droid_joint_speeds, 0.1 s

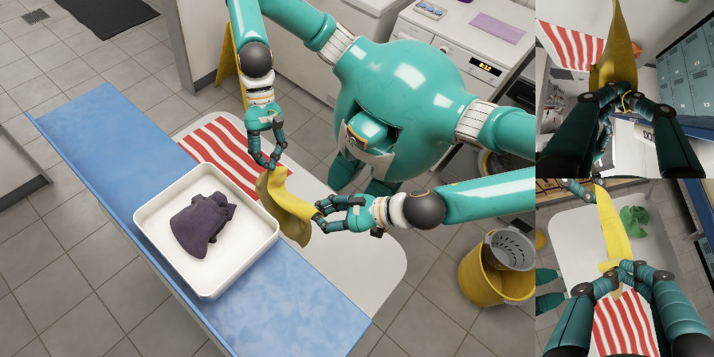R joints 141 69 -105 103 129 -54 68, 497 -73 1165, 25 46 -85, 95 -29 12, 0, tips 0 -5 144, 12 1 145, -12 2 146. L joints 150 72 -136 112 -10 23 26, 503 83 1123, 32 -71 -63, 93 35 8, 0, tips 0 3 145, 12 0 146, -12 -3 147. Torso joints 459. Base. Camera 846 239 1809, -41 -37 -83, -70 72 2

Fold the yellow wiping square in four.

[-0.26, 0.22, 0.09, 0.20, 0.08, 0.33, -0.33, 1.00, 0.000, 0.000, 0.000, 0.000, 0.000, 0.000, 0.000, 0.000, 0.000, 0.36, -0.11, 0.04, -0.22, -0.48, 0.52, 0.53, 1.00, 0.000, 0.000, 0.000, 0.000, 0.000, 0.000, 0.000, 0.000, 0.000, -0.007, 0.000, 0.000, 0.00]
